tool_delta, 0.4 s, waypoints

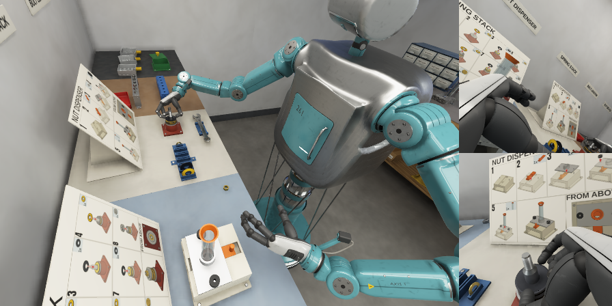R -221 575 810, 27 61 -75, -94 -1 -35, 28, tips 16 17 107, 16 76 107, 6 45 64. L 143 486 288, -39 6 92, 90 21 37, 96, tips 15 12 123, 21 -106 124, 4 -106 125. Base. Camera 641, 7 69 72, 100 -10 0

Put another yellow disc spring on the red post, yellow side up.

R500500500500500500505t499496502i499504502m500499507 L500500500500500500500 B500500500
